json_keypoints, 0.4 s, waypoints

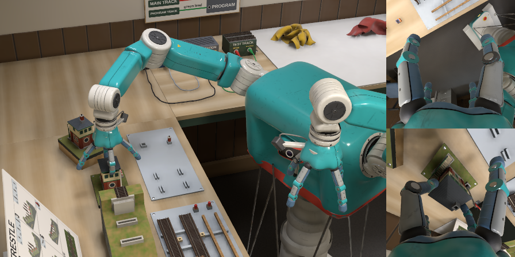R 570 -284 899, 2 0 -100, 33 94 1, 62, tips 0 -38 123, 84 0 117, 0 38 123, -85 0 117. L 412 325 1132, 0 0 -100, 0 -100 0, 126, tips 0 73 123, 73 0 123, 0 -73 123, -73 0 123. Base. Camera 1197 927 1919, -51 -66 -56, -80 60 1
{"right": {"points": [568.4, -284.4, 1019.2, 556.7, -323.1, 898.9, 583.8, -245.2, 899.5], "thumb": [0.0, -37.9, 123.0], "index": [84.4, 0.0, 117.5], "middle": [0.0, 38.0, 122.9], "ring": [-84.6, 0.0, 117.2]}, "left": {"points": [412.1, 325.3, 1252.1, 412.0, 251.9, 1132.3, 411.8, 398.0, 1131.9], "thumb": [0.0, 72.7, 123.1], "index": [72.8, 0.0, 123.1], "middle": [0.0, -72.8, 123.1], "ring": [-72.8, 0.0, 123.1]}, "base": [0.0, 0.0, 0.000]}

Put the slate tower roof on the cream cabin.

{"right": {"points": [568.7, -284.1, 1014.1, 559.4, -315.9, 893.9, 581.7, -251.9, 894.4], "thumb": [0.0, -34.9, 122.7], "index": [84.3, 0.0, 117.5], "middle": [0.0, 33.4, 122.4], "ring": [-84.5, 0.0, 117.3]}, "left": {"points": [412.1, 325.4, 1252.1, 412.0, 252.0, 1132.4, 411.8, 398.1, 1131.9]}}
